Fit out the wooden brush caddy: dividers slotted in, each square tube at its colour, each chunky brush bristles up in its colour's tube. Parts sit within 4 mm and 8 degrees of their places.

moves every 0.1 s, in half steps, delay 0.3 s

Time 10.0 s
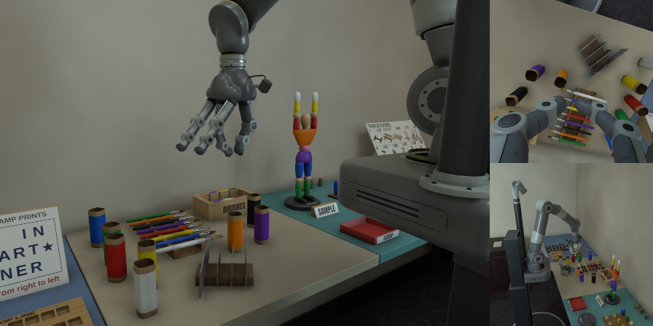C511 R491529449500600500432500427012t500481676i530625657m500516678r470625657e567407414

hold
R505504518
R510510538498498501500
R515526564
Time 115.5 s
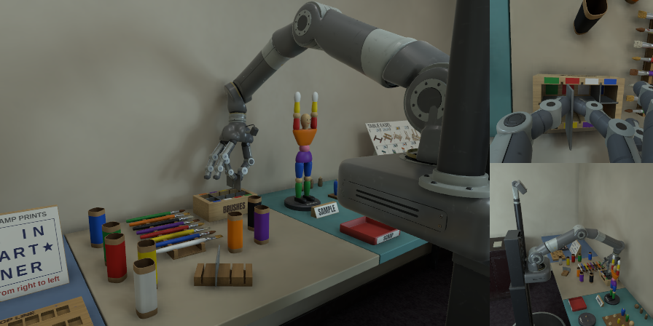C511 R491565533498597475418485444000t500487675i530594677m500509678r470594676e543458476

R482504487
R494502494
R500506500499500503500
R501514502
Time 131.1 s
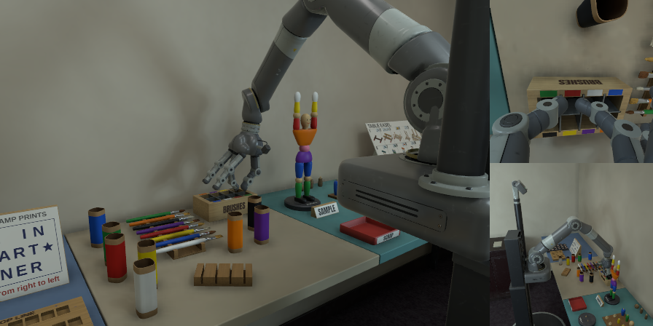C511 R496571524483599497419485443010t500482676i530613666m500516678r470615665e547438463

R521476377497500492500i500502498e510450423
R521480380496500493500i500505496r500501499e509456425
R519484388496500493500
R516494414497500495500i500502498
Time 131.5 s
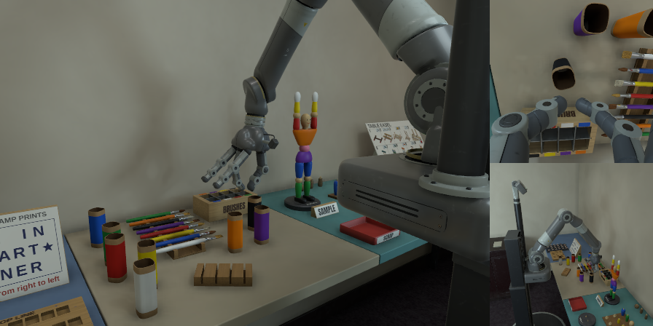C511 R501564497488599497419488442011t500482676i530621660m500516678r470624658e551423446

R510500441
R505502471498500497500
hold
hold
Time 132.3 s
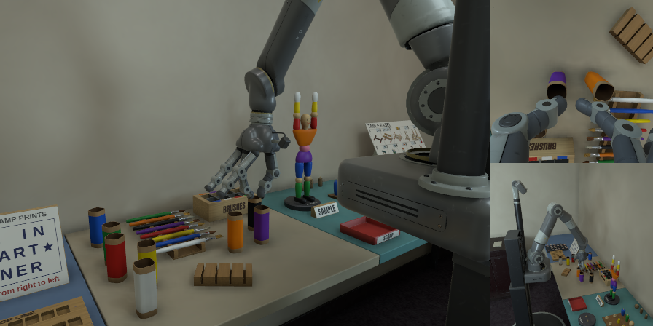C511 R506561470493600495418491443012t500482676i530624657m500516678r470623659e554415430

R500546500
R502528499
hold
hold
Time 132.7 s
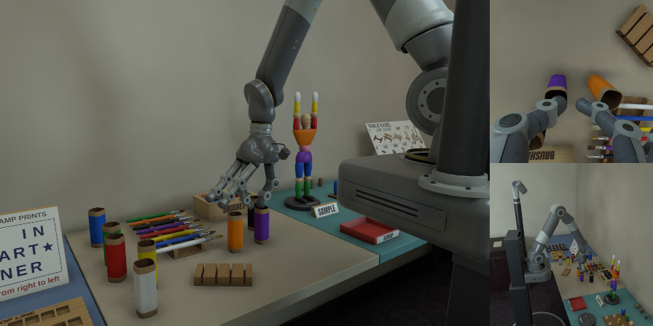C511 R506569470493600495420492441012t500482676i530624657m500516678r470623659e550418435

hold
hold
Rt500504500m500496500
Rt500505500m500495500
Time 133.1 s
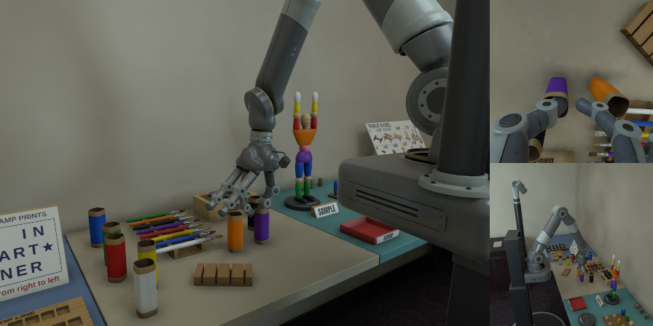C511 R506573469493600495420492441012t500482676i530624657m500516678r470623659e548420437

Rt500505500m500495500
Rt500505500m500495500
Rt500505500m500495500
Rt500501500m500499500
Rt500505498i500498502m500491496r500500499
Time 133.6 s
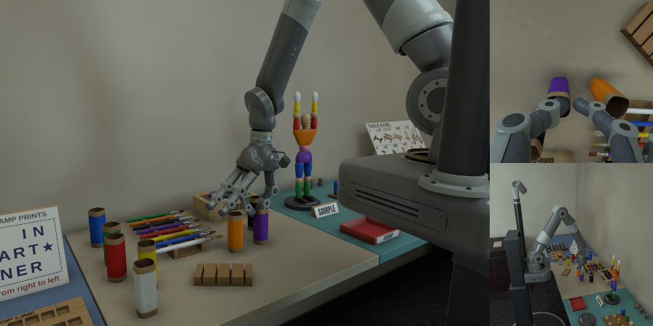C511 R506573469493600495420491441003t500485676i530624657m500512678r470623659e548420437

Rt500510495i500493506m500482491r500496503
Rt500514493m500477488r500493506
Ri500492506m500479489r500493505
R500496500t500514493i500492506m500478489r500495504
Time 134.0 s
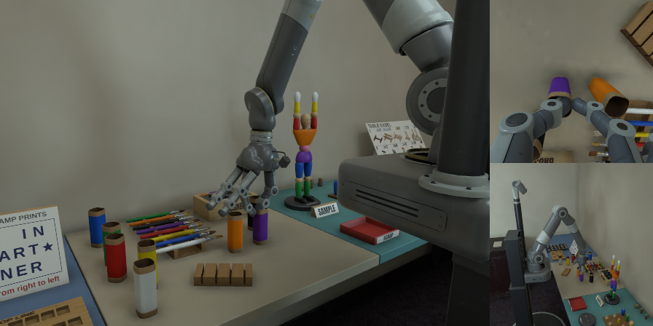C511 R506573469493600495420491441000t500488676i530624658m500510678r470622659e548420437

R500482500i500492506r500495503
R499462503i500492505r500494504
R496430509i500492505
R490406518i500493504r500494504
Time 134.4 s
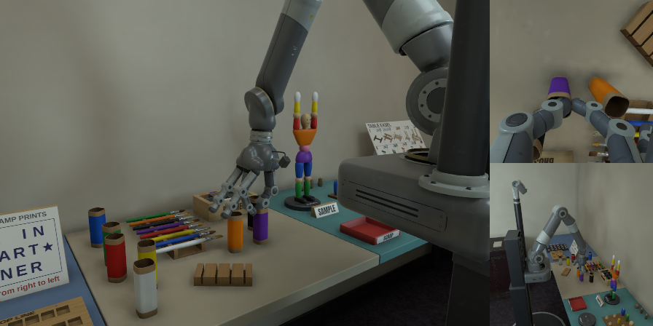C511 R506573469493600495420491441000t500489675i530615665m500508677r470612667e548420437

R478398540i500493504
R466402562
R453424587499502498500i500495502r500499500
R444452602
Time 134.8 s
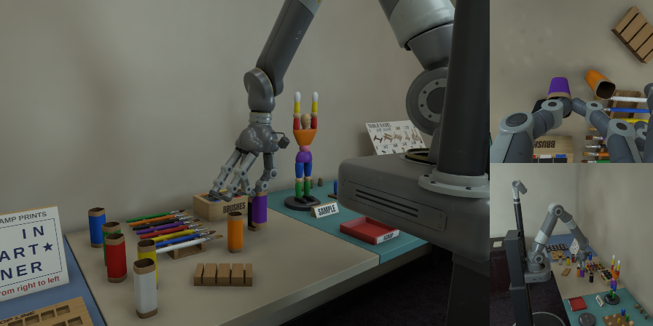C511 R505558471493600495420491441000t500489675i530605671m500508677r470606671e555414430

R438478611500502500500i500496501e448544557
R437498614i500496502r500497501
R436514612r500496502
R439526613501502502500r500495502
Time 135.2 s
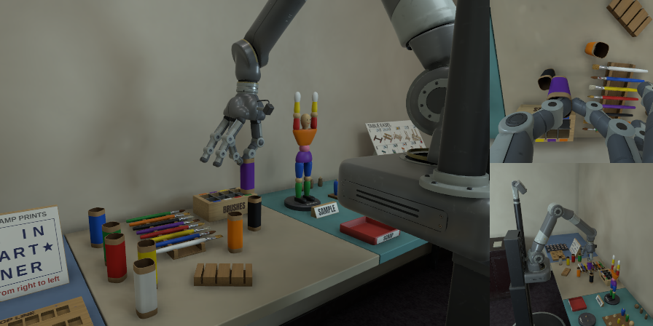C511 R495541489493600495419492442000t500489675i530598675m500508677r470603673e554416433

R443538608r500495502
R446542597
R458540572
R474534548
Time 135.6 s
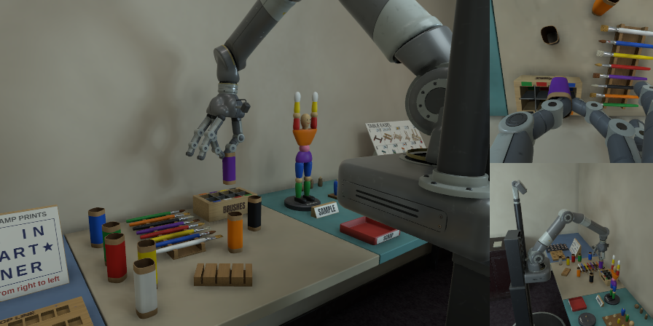C511 R481543514494600494418491443000t500489675i530595676m500508677r470599674e542430449

R488518522
R497506507
hold
hold
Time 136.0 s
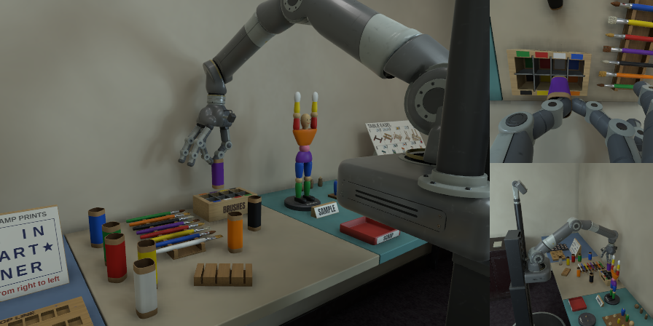C511 R472552530493600494418491443000t500489675i530594677m500508677r470596676e534447462

R501512502498502501500
R501522502
R501524502499502503500
R500520500
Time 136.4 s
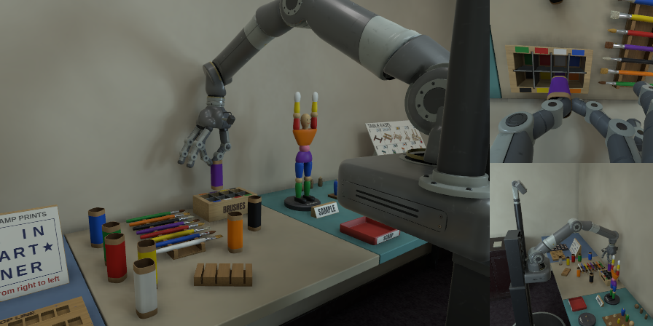C511 R472552531493600495418491443000t500489675i530594677m500508677r470596676e534448462

R503518501
R500516500
R500510500
hold
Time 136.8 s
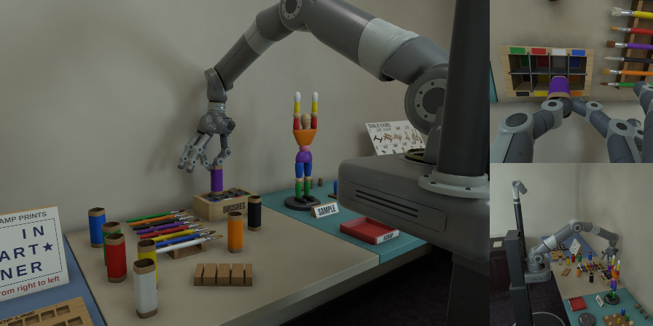C511 R472557531491599494418490444000t500489675i530594677m500508677r470596676e534450464

hold
R500522500
R500546500
R500556500e484528508
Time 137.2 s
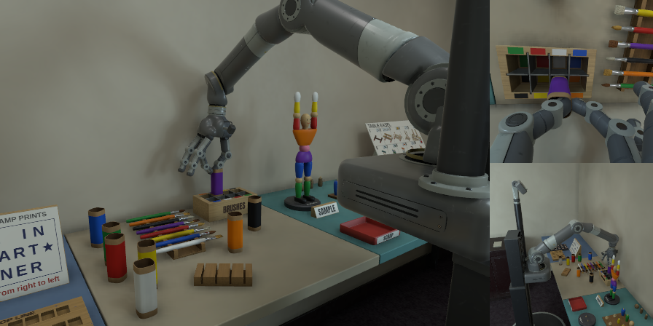C511 R472559531491599494418490444000t500489675i530594677m500508677r470596676e534451464

R500548500e484524505
R499528498e492514505
R500508500e499502503
hold
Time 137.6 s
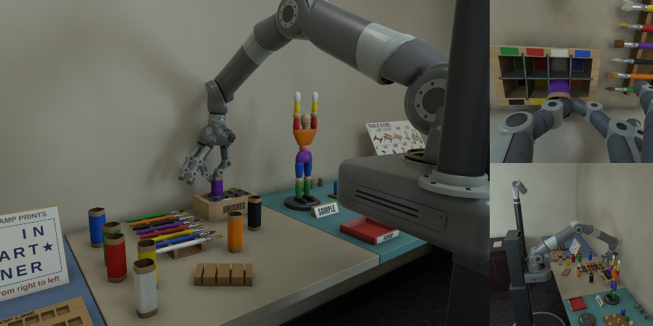C511 R472568531491599494418490444000t500489675i530594677m500508677r470596676e532455465

hold
Rt500510495m500483492r500499501
Rt500504499m500494498r500499500
Rt500499500m500501500r500500499
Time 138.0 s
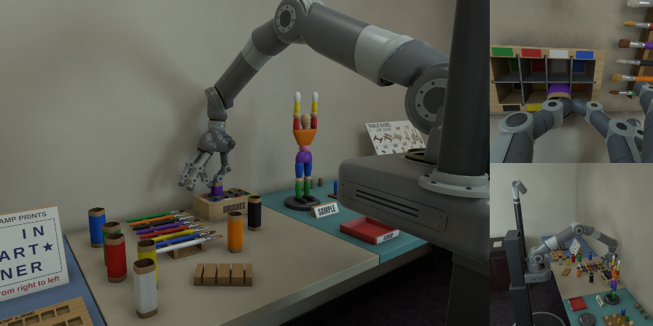C511 R472571531491599494418490444000t500489675i530594677m500508677r470596676e531456466

Rt500498500m500502500r500501500
Rt500497500m500503500r500501500
Rt500496500m500504500
Rt500494500i500515492m500505500r500514493
Rt500493500i500517491m500504500r500517490
Rt500493500i500517490r500520486
Rt500495501i500515489r500515488
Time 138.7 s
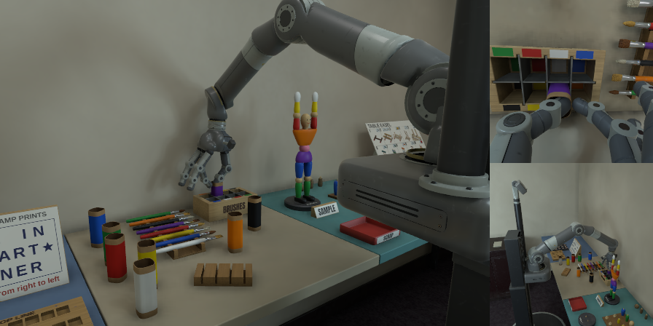C511 R472571531491599494418490444003t500486675i530594677m500512678r470596676e531456466

Rt500496501i500513490m500501500r500512491
R503484501i500510492r500506496
R503468498r500503498
R505464482t500500501
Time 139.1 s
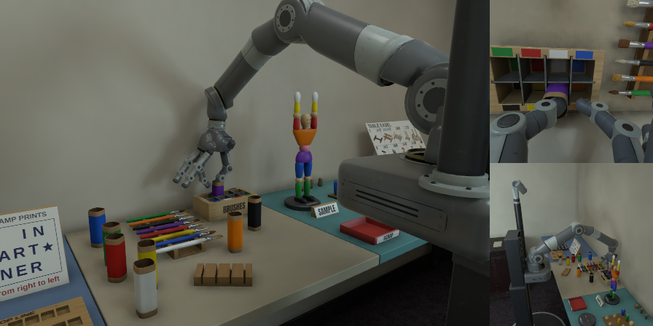C511 R471571531491599494418490444012t500480675i530614665m500516678r470617662e531456466

R507468460499502498500t500502500i500501499
R513474428499504498500t500503500
R517480401500506500500
R522484386500506500500
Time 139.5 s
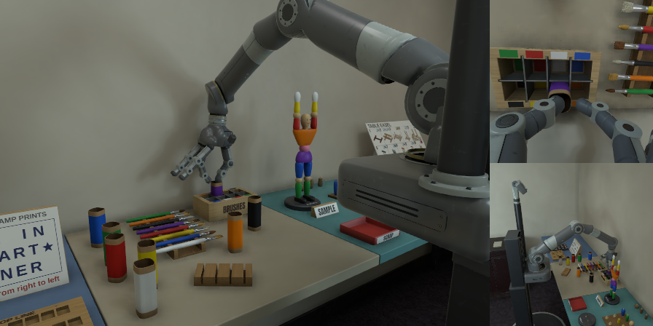C511 R472566530491599494418490444015t500478676i530624658m500516678r470624657e532452464

R524488382499508498500t500501500
R524492382499508498500
R524494382499508498500
R525494380499508498500e516452428
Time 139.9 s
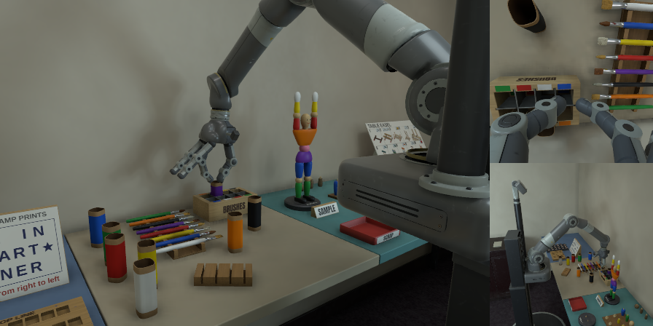C511 R475562513491599495416490447013t500480676i530624657m500516678r470624657e536436452

R524496382499508498500
R524500385499508498500
R524502397499506498500
R516506421499504498500
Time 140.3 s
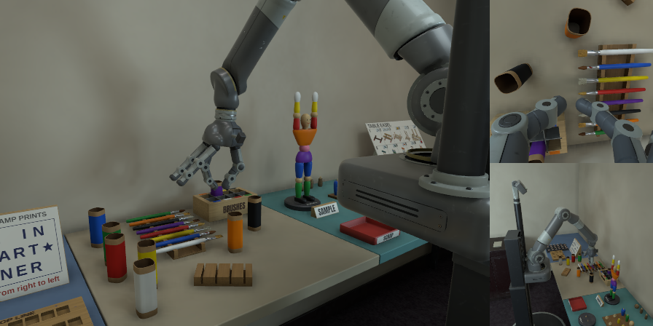C511 R482560483491600496412490453012t500481676i530624657m500516678r470624657e541424437

R509510447
R505508475
R503502493
hold
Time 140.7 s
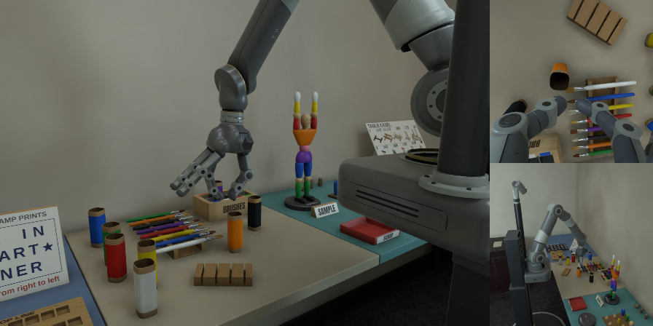C511 R486560462491600497410491457012t500481676i530624657m500516678r470624657e545417425

hold
R498522501500508500500
R499546503500512500500
R501554502500508500500
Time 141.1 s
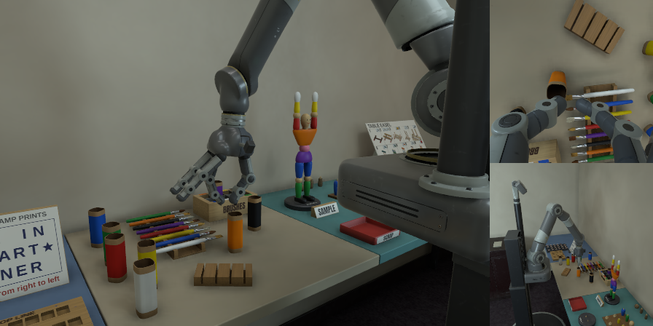C511 R487561457492600496410491458012t500481676i530624657m500516678r470624657e545417424

R501546502500504500500
R502526499
R500508500
hold
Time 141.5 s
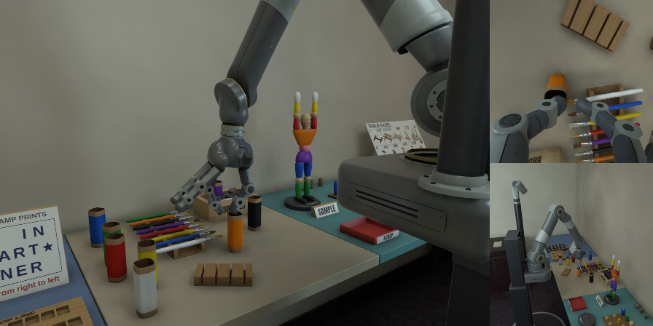C511 R487569458492600497407491463012t500481676i530624657m500516678r470624657e540420427

hold
Rt500505500m500495500
hold
Rt500505500m500495500
Rt500505500m500495500
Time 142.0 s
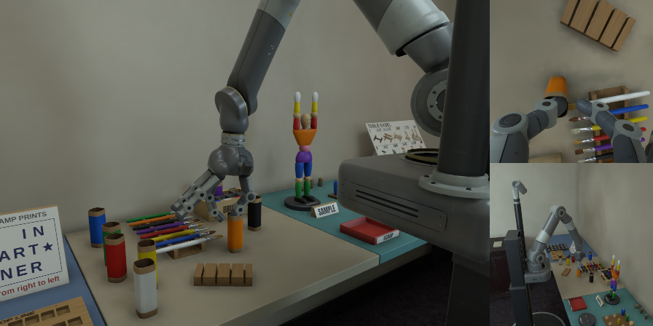C511 R487573458492600497407491464012t500481676i530624657m500516678r470624657e538422429

Rt500505500m500495500
Rt500501500m500499500
Rt500505497i500497502m500492496r500499501
Rt500510495i500493506m500484492r500495505
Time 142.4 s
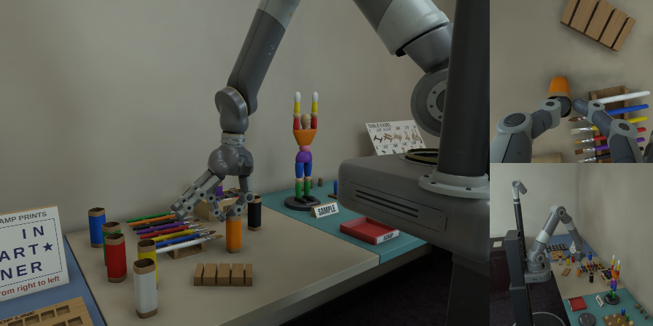C511 R487573458492600497407491464002t500486676i530624657m500511678r470624657e538422429

R498490501t500513494i500492506m500480490r500491508
R498472504500498500500i500492506m500481491r500492507
R493454523500496500500i500492506r500492506
R481438555500494500500i500492505r500492506
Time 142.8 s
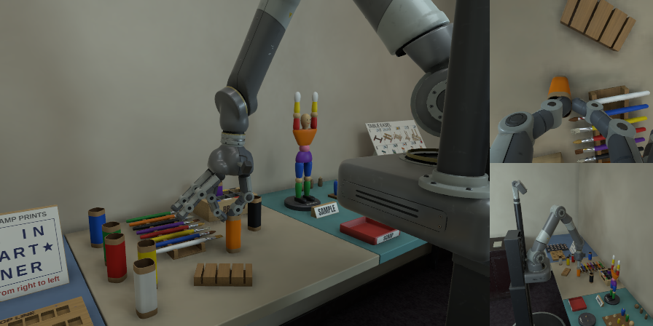C511 R487573458492600497407491464000t500489675i530621660m500509677r470623659e538422429

R471434585500492500500i500492505
R464438604500490500500i500492505r500498501e497512528
R461446613499488498500i500492505e484524539
R458454617500488500500i500492505e479534549
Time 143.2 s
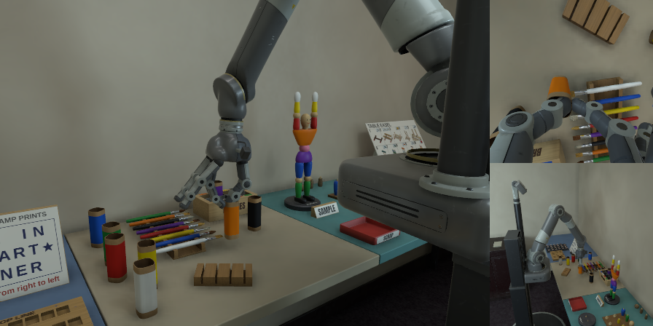C511 R486565461492600497408491462000t500489675i530613666m500508677r470612668e542419428

R459460621500488500500i500492504r500496502e476540556
R458462620500488500500e474550559
R458468617501488502500i500496502r500495503e473558562
R459474614501490502500r500495503
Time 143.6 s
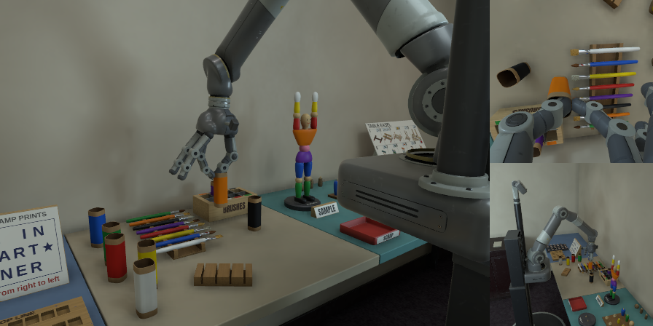C511 R478552485493600496411491454000t500489675i530603672m500508677r470608670e540424436

R465480601503492501500
R475492576
R484498546501498502500
R491500520
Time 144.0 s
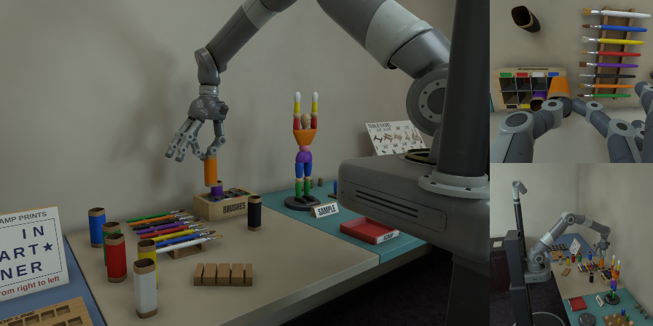C511 R467543514493600494417491446000t500489675i530596676m500508677r470602673e534437451

hold
hold
hold
hold
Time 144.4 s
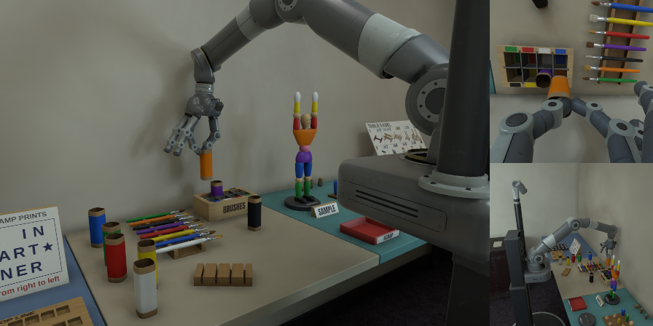C511 R463542526493600494418491444000t500489675i530595676m500508677r470600674e531447458

R502518499501498502500
R502536499
R503544501
R501546502
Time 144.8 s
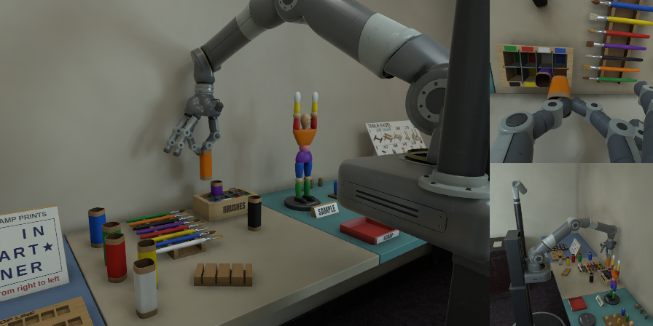C511 R463542525493600495418491444000t500489675i530595676m500508677r470600674e531446458

R500544500
R500540500498500501500
R500532500
R502524499
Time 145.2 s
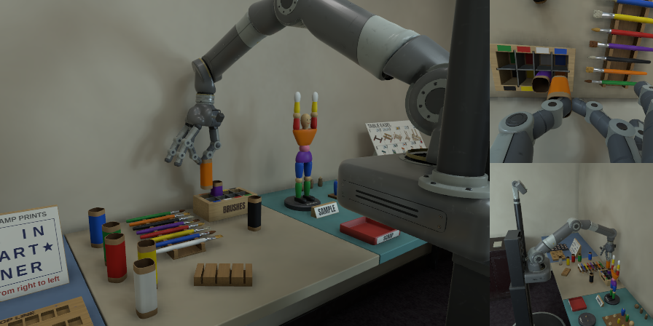C511 R464552525492600495419491443000t500489675i530595676m500508677r470600674e530449459

R500512500
R500504500
hold
hold
